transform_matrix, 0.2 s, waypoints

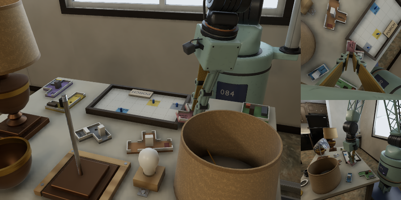R 495 -76 57, -9 -17 -98, -87 -46 15, 15. Camera 1207 38 492, -81 -31 -50, -34 94 -3
matrix: 0.477 -0.875 -0.086 0.495 -0.873 -0.459 -0.167 -0.076 0.107 0.154 -0.982 0.057; gripper: 0.015

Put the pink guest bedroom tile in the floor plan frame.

matrix: 0.477 -0.875 -0.086 0.495 -0.872 -0.459 -0.167 -0.076 0.107 0.155 -0.982 0.066; gripper: 0.000
